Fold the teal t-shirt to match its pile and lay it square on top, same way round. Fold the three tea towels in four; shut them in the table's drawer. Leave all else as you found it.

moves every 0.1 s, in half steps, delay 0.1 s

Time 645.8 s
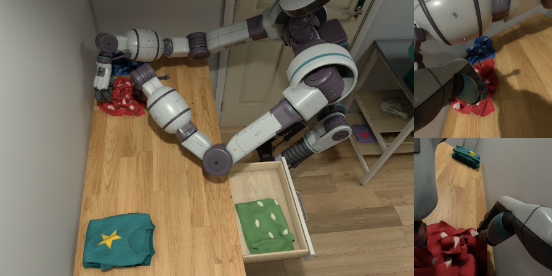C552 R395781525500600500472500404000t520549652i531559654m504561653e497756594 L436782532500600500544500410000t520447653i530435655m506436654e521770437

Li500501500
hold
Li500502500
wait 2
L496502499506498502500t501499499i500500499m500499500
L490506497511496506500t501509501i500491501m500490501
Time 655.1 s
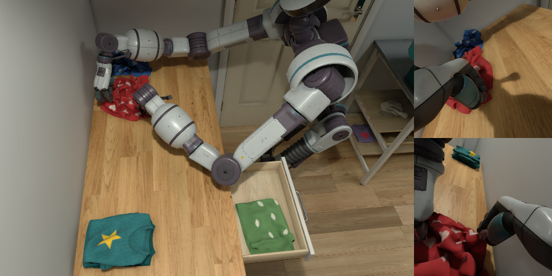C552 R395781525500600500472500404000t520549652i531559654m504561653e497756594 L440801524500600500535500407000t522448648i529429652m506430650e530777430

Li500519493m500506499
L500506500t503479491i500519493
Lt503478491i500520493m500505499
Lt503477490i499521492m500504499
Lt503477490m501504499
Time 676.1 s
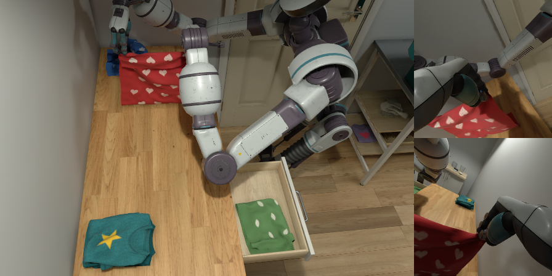C552 R420718528496596471486471405000t520549652i531559654m504561653e496748608 L491719535495596529517529406000t521452653i529433655m507442652e520748413

R506558435508500499500 L508556439490500497500
R506558435508500499500 L506556438490500497500
R507556437508500499500 L505556440491500498500
R507554434510500500500 L505556440490500500500
R506556435510500500500 L506556438488500498500
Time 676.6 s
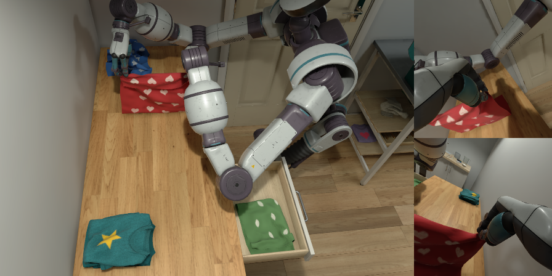C552 R422733512497598480486480403000t520549652i531559654m504561653e496752600 L493734519497598521517521404000t521452653i529433655m507442651e533753400

R507556434508500499500 L506556438488500498500
R507558437510500498500e497498482 L506558438490500497500
R506558435510500498500e493490487 L506558438490500497500
R505556437510500500500e495494478 L506556438490500497500
R507556434508500499500 L506556441488500498500
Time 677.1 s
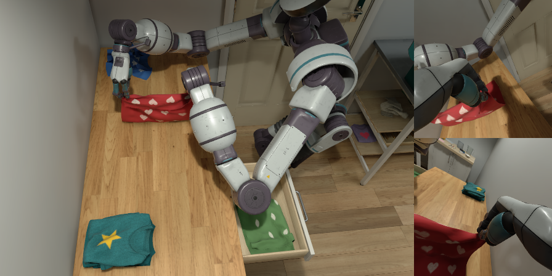C552 R423747496499599489485489402000t520549652i531559654m504561653e495753593 L494748503498599512517512402000t521452653i529433655m507442651e548754388

R507554434508500499500 L506556438488500498500
R507556434508500499500 L506556438488500498500
R506556438510500500500 L506556438491500498500
R506554438508500499500 L506554441491500498500
R506548441 L507548444
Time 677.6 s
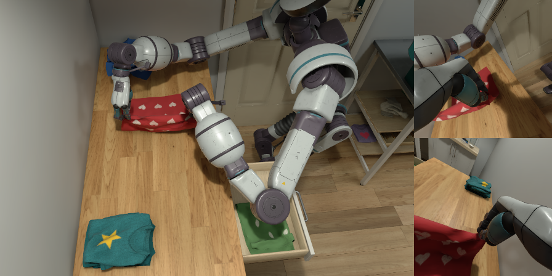C552 R425760481500600496486496401000t520549652i531559654m504561653e495754582 L496761488500600504517504402000t521451653i529433655m507444651e563753378

R504542447502500501500 L505540450
R506538451 L503536451497500500500
R505534453 L505536453
R505536453 L505536453
R505536453 L506536451
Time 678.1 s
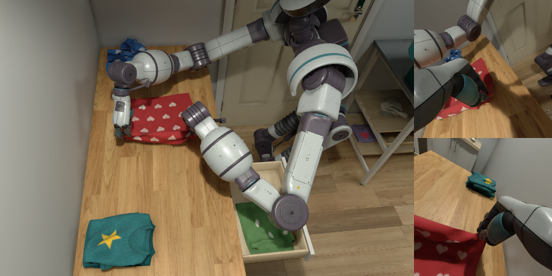C552 R427773466500600500486500401000t520549652i531559654m504561653e497756572 L497774473500600500517500401000t521451653i529433655m507444651e575749372

R506538451 L505536450
R506536451 L503536451
R506536451e496488479 L503536451
R505534455e486474492 L505534455
R501522473e487478500 L504522473
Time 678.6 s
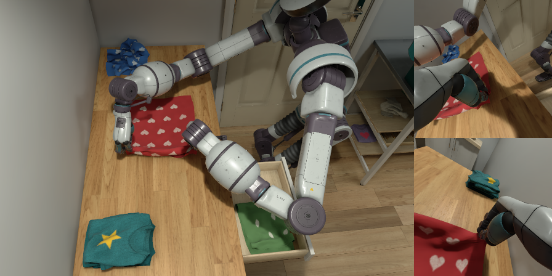C552 R428782453500600500486500401000t520549652i531559654m504561653e498756563 L498783461500600500517500402000t521451653i529433655m507444651e587744366

L502508488
hold
hold
hold
hold
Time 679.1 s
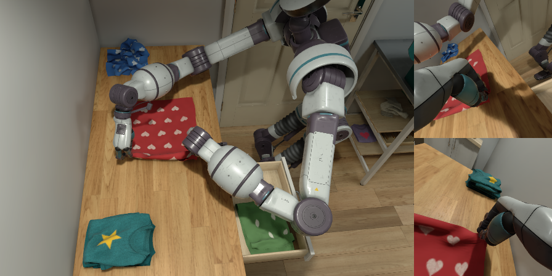C552 R428785450500600500486500401000t520549652i531559654m504561653e496753563 L499786457500600500517500402000t521451653i529433655m507444651e590743365

hold
hold
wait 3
R500496497t505530487 L501498498t504466485
R501494496t504523490i498486493m502496497 L500494497t503474489i500519491m500498500
R501492496t502501498i499507500m501512500 L501492496t501498498i501497499m499482504
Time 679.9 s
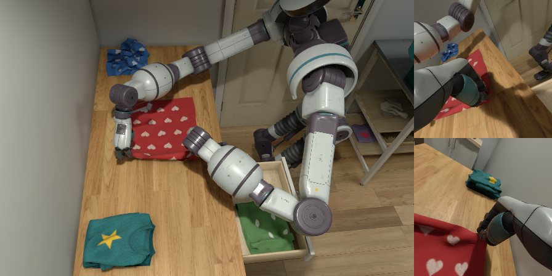C552 R428785450500600500486500401000t520549652i531559654m504561653e496753563 L499786457500600500517500402000t521451653i529433655m507444651e590743365

R501492496t501479502i500527501m501522501 L501492496t500519501i501481500m499468504
R501492496t501472503i501530501m501527502 L503492497t500525501i501476499m499473504
R501492496t501476502i501525501m501521501 L500492497t500526501i501478499m500483500
R500492497t500490500e496490502 L500494497t500512500i500490499m500491500
R500492503m500504500e490482512 L500494503
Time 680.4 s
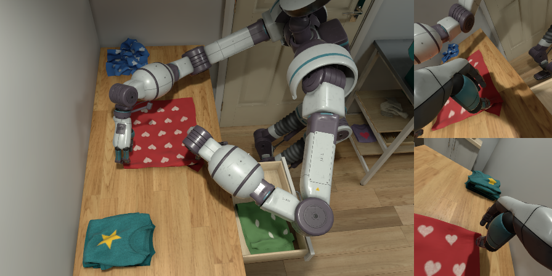C552 R428783449500600500486500401042t521526654i529589655m506588655e496752562 L499784456500600500517500402040t521472653i530410654m506413655e590741364

R492496532500496500500e486482537 L498498532
R485502567500494500500e489494558 L491502565
R477506589500492500500e495504567 L485504588
R477506592500492497500 L483502591
R480506589500492497500 L485504588
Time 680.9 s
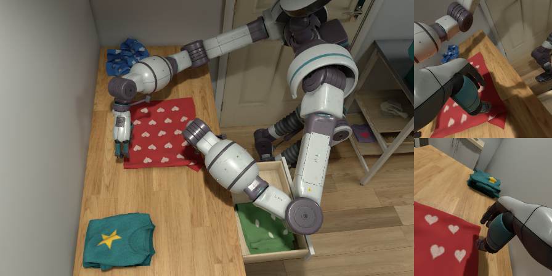C552 R426782459499600500489500401048t521524653i530592655m506592655e494750572 L498784466500600500517500402049t521477653i530407654m506408655e582748369

R479504586501492498500 L488504585502500501500
R479502586500492500500 L488504585
R479502586500492500500 L487504587
R480504589501492498500 L485504588
R480502582501492498500 L488504582
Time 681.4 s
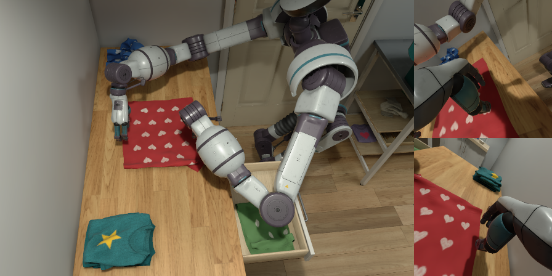C552 R421783481499600500496500400048t521524653i530592655m506592655e494752587 L494784489500600500517500401049t521477653i530407654m506408655e567761382

R487504554 L491502552
L498500519
hold
L503500497
hold
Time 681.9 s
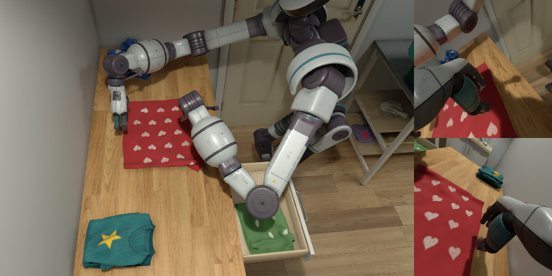C552 R418784493500600500500500400048t521524653i530592655m506592655e495752593 L492785500500600500517500401049t521477653i530407654m506408655e559766390

R499500502
R497500503 L499500502
L499500502
hold
hold
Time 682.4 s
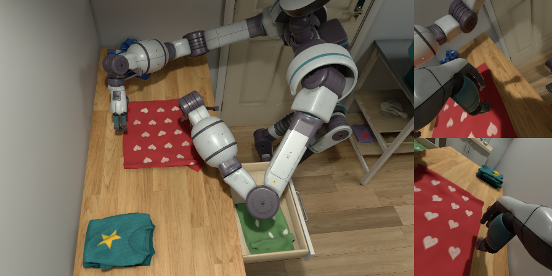C552 R418784493500600500500500400048t521524653i530592655m506592655e495752593 L492785501500600500517500401049t521477653i530407654m506408655e559766390

hold
R505512478500494500500 L505512484
R511522455500490500500 L509522469500502500500
R516530439500488500500e497502456 L514530457
R516528439499488502500e497500456 L514528457
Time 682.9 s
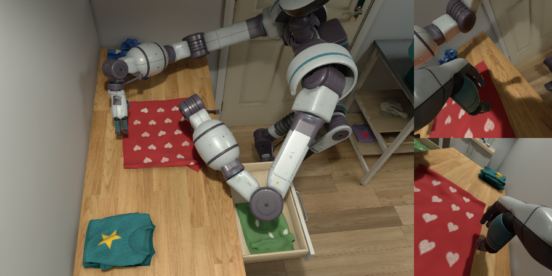C552 R419786489500600500503500400048t521524653i530592655m506592655e495752589 L493787498500600500517500401049t521477653i530407654m506408655e562766388

R514528442499488502500 L514530460
R513526446497490500500 L510526465500502500500
R509526466500494500500 L509528476500502500500
R504526485500498500500 L503526490
R500524500 L500526500
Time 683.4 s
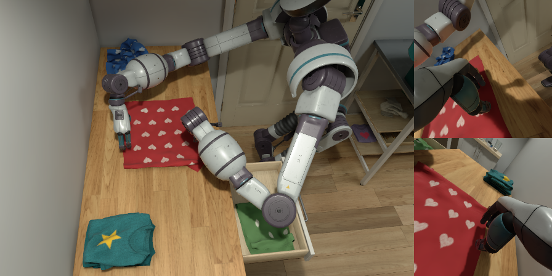C552 R422794475500600500512500401048t521524653i530592655m506592655e495753578 L496795488500600501515501401049t521477653i530407654m506408655e571763381

R500524503 L499522502
R500516503 L499514502
hold
hold
hold
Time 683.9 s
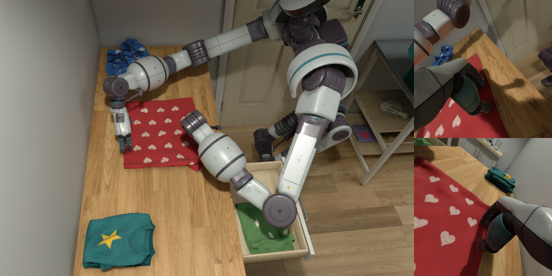C552 R422797475500600499512499401048t521524653i530592655m506592655e496754578 L496799488500600501515501401049t521477653i530407654m506408655e573765382

R500500500
hold
R500500497 L501500498
hold
R501500498
R501500498 L500498500
hold
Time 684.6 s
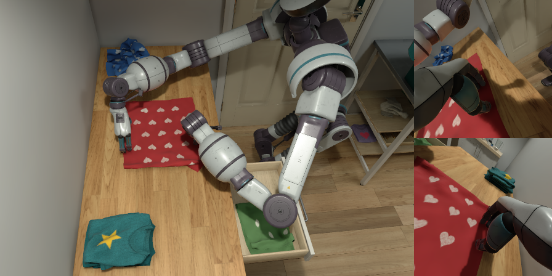C552 R422797475500600499512499401048t521524653i530592655m506592655e496754577 L496799488500600501515501401049t521477653i530407654m506408655e573765382

hold
R500502500 L500502500
R500504500 L500504500
R500506500 L500506500
R500506500
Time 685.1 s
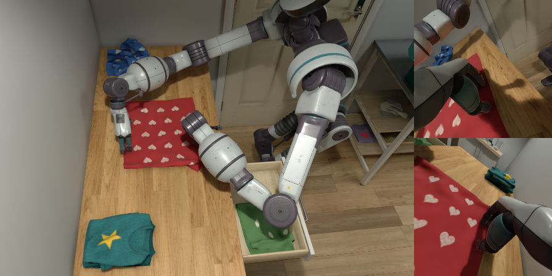C552 R422798475500600499512499401048t521524653i530592655m506592655e496755577 L496799488500600501515501401049t521477653i530407654m506408655e573765382

R500506500 L500504500
R500504500 L500504500
R500506500 L500506500
L500506500
Ri500500499 L498506499
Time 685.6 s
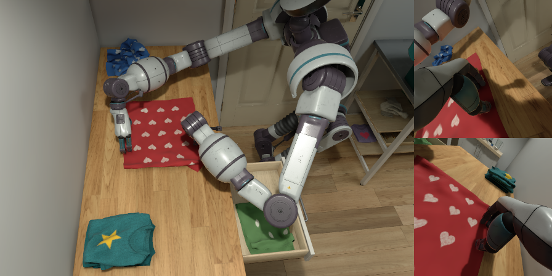C552 R422799475500600499512499401048t521524653i530592655m506592655e496755577 L496800488500600501515501401049t521477653i530407654m506408655e573765382

Rt501500500 L498506499
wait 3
R500506500501500498500i500500501m499501500 L500506500500500500500t500499500
R500506500503500500500 L500504500498500499500
hold
Li500501501
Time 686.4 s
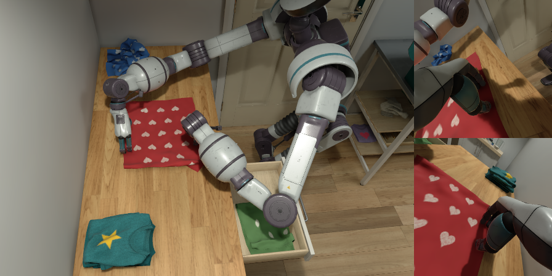C552 R422799475500600500512500401048t521524653i530592655m505592654e496754577 L496800488500600499515499401049t521476653i530407654m506408655e573765382

L498506499
hold
L498506499i501500500
Rm501500500
L498506499497500500500
hold
Rt499500500
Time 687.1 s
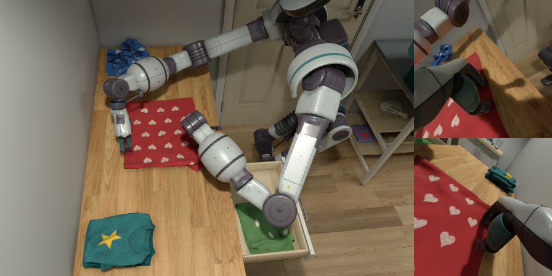C552 R422799475500600500512500401048t522524653i530592655m506592654e496755577 L496800488500600500515500401048t521476653i530408655m506408655e573765382

hold
R500506500500500500500i500500499
Lt500501500
Ri500501500 L500504500
R499506502500500500500t501500500
hold
Li499499500
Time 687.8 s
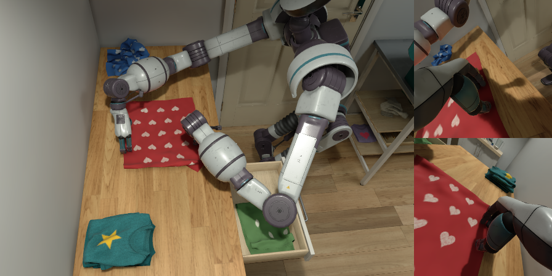C552 R422799475500600500512500401048t521524653i530592654m506592654e496755577 L496800488500600499515499401048t521477653i530408655m506408655e573765382

Rm499500500
hold
Ri500499500
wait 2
L500506497501500498500m500500499
Rm501500500 L500506497503500500500
L500504497i501499501
Lm500500501
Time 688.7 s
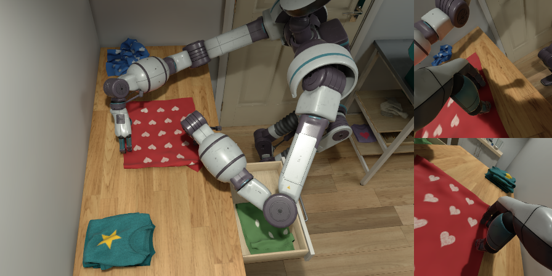C552 R422799475500600499512499401048t521524653i530592654m505592654e496755577 L496800488500600500515500401048t521476653i529408654m506408654e573765382

hold
Rt501499501
L500506500
hold
R500508500 Li500499500
hold
Rt500502499i500499500m500499500 Lt500499501i500504500m500502500
Rt500506499i500495500m500495500 Lt500495501i500506500m500506500
Lt500495500i500507500
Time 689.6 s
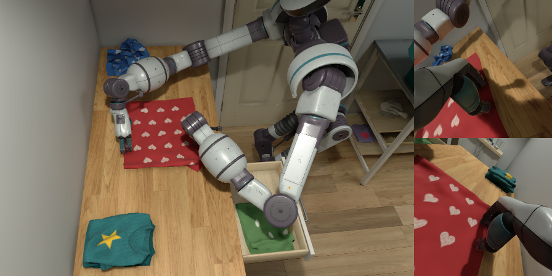C552 R422799475500600500512500401048t521524654i530592654m506592654e496755577 L496800488500600501515501401048t521476653i530408655m506408655e573765382

Rm500495500 Lt500494500i500507500m500506500
Rt500503500i500495500m500495500 Lt500493499i500507499m500506499
Rt500503500m500495500 L498506499i500507500m500506500
Rt500503500i500495500m500495500 Lt501494500i500507500m500505500
Rt500504500i500495500m500495500 Li500506500m500505500
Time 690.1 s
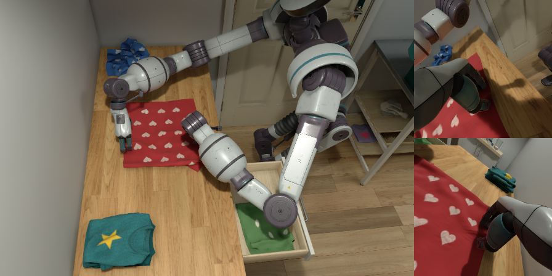C552 R423799475500600499512499401035t521529653i530585655m506584654e496755577 L496800488500600500515500401032t521470653i530419655m506418654e573765382

Rt500504500i500495500m500495500 Lt500495500i500508499m500505500
Rt500504500i500495500m500495500 Lt500494500i500508499m500505500
Rt500505500i500495500m500495500 Lt500494500i500507500m500505500
Rt500505500i500495500m500495500 Lt500494500i500506500m500505500
Rt500505500i500495500m500495500 Lt501493500i500506500m500505500
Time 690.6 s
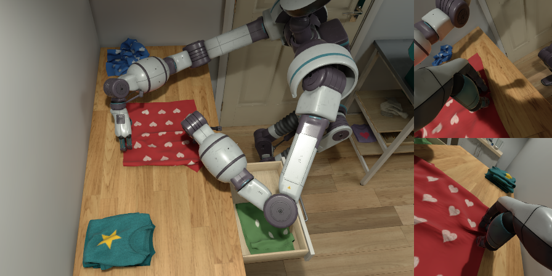C552 R423799475500600499512500401024t521533653i530579655m506577654e496755577 L496800488500600500515500401017t521464654i530427655m506426655e573765382

Rt500505500i500495500m500495500 Lt501493500i500507500m500505500
Rt500505500i500495500m499495500 Lt501493500i500507500m500505500
Rt500506500i500494500m499495500 Lt500493500i500507499m500505500
Rt500506500i500494500m500495500 Lt500493499i500506498m500505499
Rt500506500i500494500m500495500 Lt500498499m500506500
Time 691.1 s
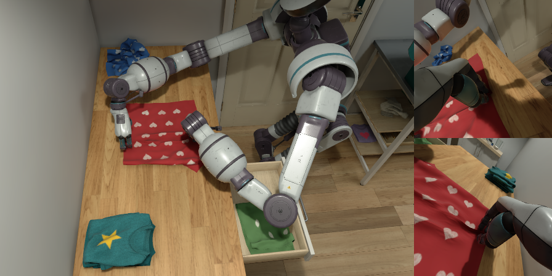C552 R423798475500600500512500401011t521539654i530571655m505569655e496755577 L496800488500600500515500401002t521456654i530435656m506433655e573765382

Rt500506500i500494500m500495500 Lt501491497i500507498m500502499
Rt500507499i500493499m500494499 Lt502478493i499515494m500505497
Rt500507500m500496500 Lt504466486i498523490m501508494
Rt501509498i500494498m500497499 Lt505463484i497525488m501510494
R497508500t502522492i499485494m501493496
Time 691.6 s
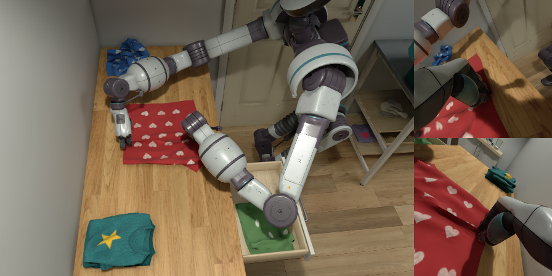C552 R423798475500600500512500401000t521544654i530564655m505563655e496755577 L496800488500600500515500401000t521453653i531437655m506437654e573765382

R497508500t504535485i498476489m502488493
Rt504538483i498474488m502487493
hold
L498504499
L498506499
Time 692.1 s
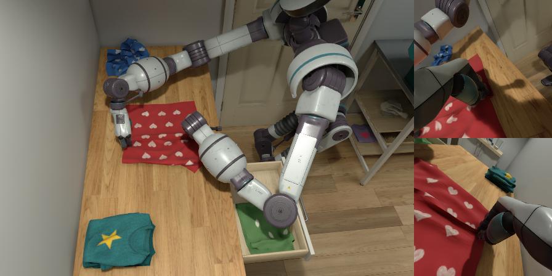C552 R422799475500600500512500401000t523546654i530562655m510561654e496755577 L496800488500600500515500401000t518444650i531442654m506437653e573765382

hold
hold
R500508500
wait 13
L498492499
L500482500
L500472500
L500472500
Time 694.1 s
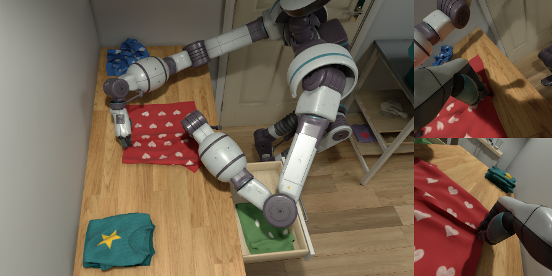C552 R422799475500600499512500401000t523546654i530562655m510561655e496755577 L496798488500600500515500401000t518444650i531442654m506437653e573765382

L498482499
L498494499
hold
Lt507476489i497515491
hold
Lt507475488i497516491
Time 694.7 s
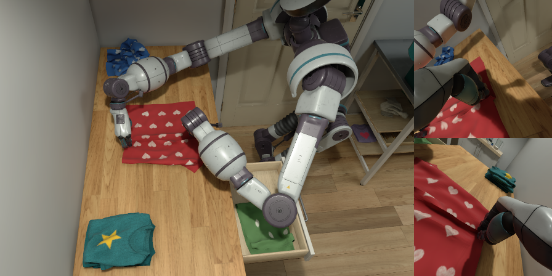C552 R422799475500600499512500401000t523546654i530562655m510561655e496755577 L496795488500600500515500401000t518443650i532441653m506437654e572764381

hold
Lt504489494i498507496m500502498
L498500496t503512501i501487501m499490500
L497500495502500501500t502526503i502478503m499483502
L497500495t501530504i502478503m498478503
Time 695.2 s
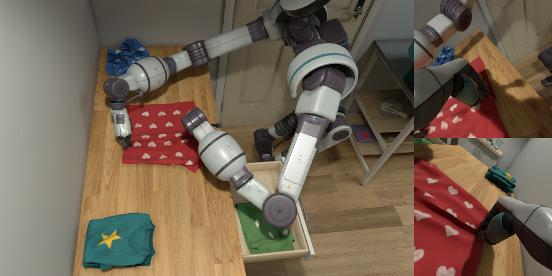C552 R422799475500600499512500401000t523546654i530562655m510561655e496755577 L496795488500600500515500401000t518444649i532435653m505431653e572763381

L498502496t500521502i500483501m500485501
L498500496501500498500t501509500i498492499
L497500495m502499499
L497500495t501500501
L498500496502500501500
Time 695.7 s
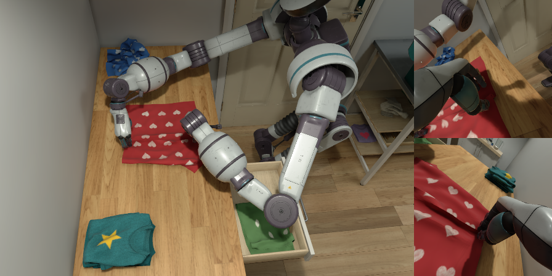C552 R422799475500600499512500401000t523546654i530562655m510561655e496755577 L496795487500600502515502401038t520471652i531413655m505412655e573763381

L498502496i500501500m500501500
L498510496t501499501i499501500
L498518499t501499500
L500522500
L500520500
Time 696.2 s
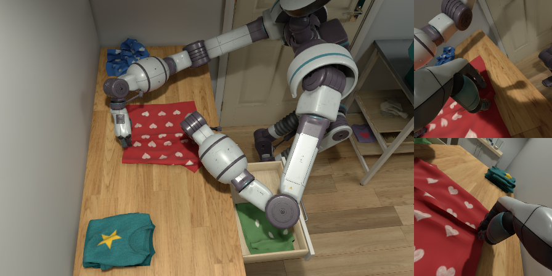C552 R422799475500600499512500401000t523546654i530562655m510561655e496755577 L496797486499600502515502401036t521470653i530414655m505413655e574763380

L498512499
L498506499
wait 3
L500502500
L499506502
L497508500
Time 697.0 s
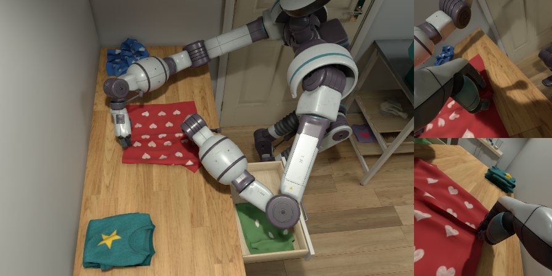C552 R422799475500600499512500401000t523546654i530562655m510561655e496755577 L496799486499600502515502401036t521470653i530414655m505413655e575764380

L498508499
L498508499
L500510500t500501500
L500508500
hold
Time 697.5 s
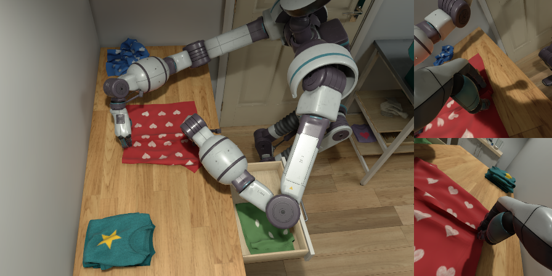C552 R422799475499600499512500401000t523546654i530562655m510561655e496755577 L496800486499600502515502401035t521469653i530414655m505413655e575764381

Lt501502501
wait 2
Lt500498501i500505500m500505500
Lt500496500i500506500m500506500
Lt500495500i500506500m500506500
Lt500494500i500506500m500506500
L499506502i500506500m500506500
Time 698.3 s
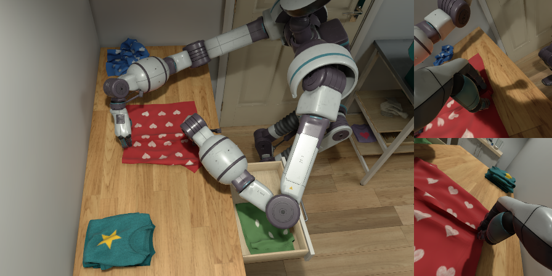C552 R422799475499600499512500401000t523546654i530562655m510561655e496755577 L496800486499600501515501401028t521468654i530419655m505419655e575764381

L499508502t501500500i500507500m500506500
Li500507499m500506499
Li500507499m500506499
Lt500501500i500506500m500506500
Li500504500m500505500
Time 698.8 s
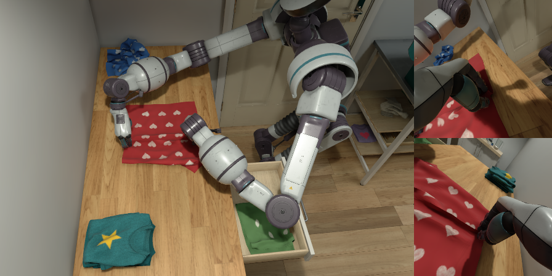C552 R422799475499600499512499401000t523546654i530562655m510561655e496755577 L496800486499600502515502401016t521466653i530429654m505428654e575764381

Li500505500m500505500
Li500506500m500506500
Li500506500m500505500
Lt500497500m501501500
Lt502483497i499510496m501504498
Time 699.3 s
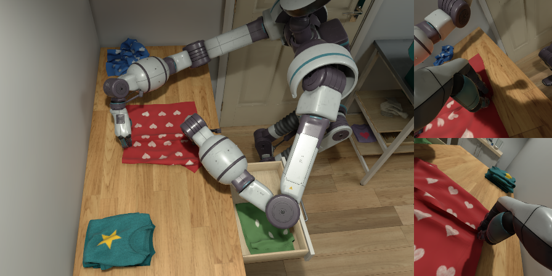C552 R422799475499600499512499401000t523546654i530562655m510561655e496755577 L496800486499600502515502401009t521466653i530436655m505437655e575764381

Lt503471491i499517492m501508495
Lt504464486i499521489m501512494
L500506500
Li498518491
L500508500t505472488i499519491m500508496
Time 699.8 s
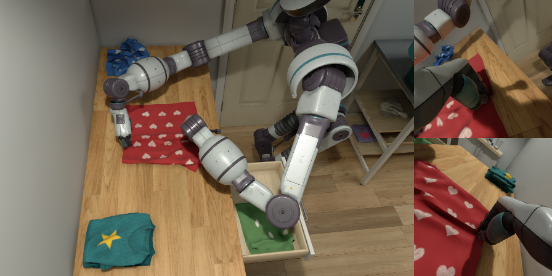C552 R422799475499600499512500401000t523546654i530562655m510561655e496755577 L496800486499600502515502401000t520454651i530443653m507441652e575764381

Lt505471488m500509495
hold
Lt505470488m501509496
Li499519490
hold
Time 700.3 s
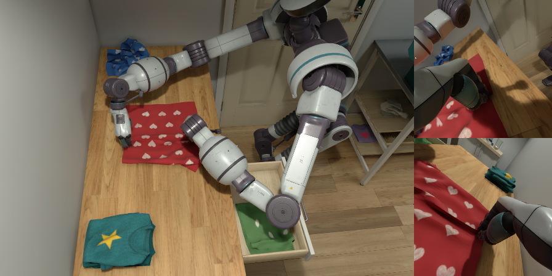C552 R422799475499600499512499401000t523546654i530562655m510561655e496755577 L496800486499600502515502401000t520454651i529443653m505443652e575764381

Lt506470487
L498508499
hold
hold
Lm502506496
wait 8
R501494498 L498494499
R503482497 L498482499
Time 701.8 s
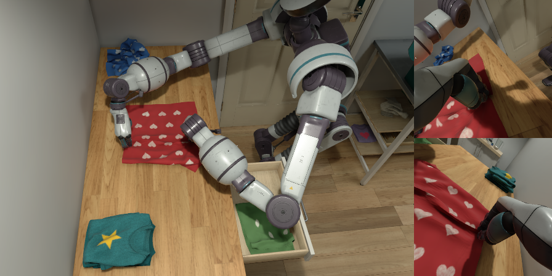C552 R422799475499600499512500401000t523546654i530562655m510561655e496755577 L496800486499600502515502401000t520452651i530443653m505445652e575764381

R503470497 L498472499498498499500
R503468497 L500468497
R503466497 L501466498498500499500
R503474497 L501472498
Li498517490m501501497
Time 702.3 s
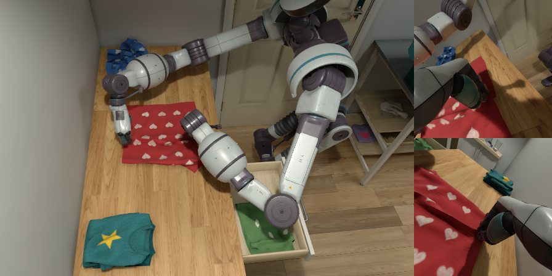C552 R423791474500600499512500401000t523546654i530562655m511561655e495753577 L495793486500600501516501401000t520452651i530442653m505446651e573762380

Li499516490
Lt505472488
R500500500 L500500500t504478491i498514493m501501499
Lt503486494i501511495m500499500
Lt503491496i502508497m500498501
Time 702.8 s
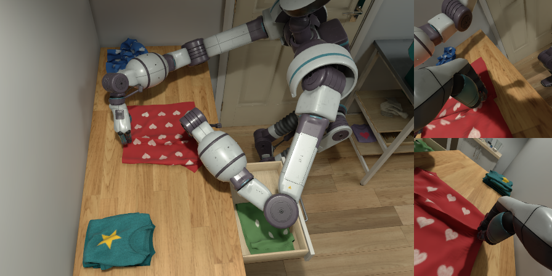C552 R423790474500600500512500401000t523546654i530562655m511561655e494752577 L495792485500600501516501401000t519449651i527438653m506442651e572762380

Lt502504499i503496500m499488503
L500502500t500527503i502473504m497466505
L500504500t500540503i502458503m499454504
Lt500535502i501462501m500468500
L500504500m502484498
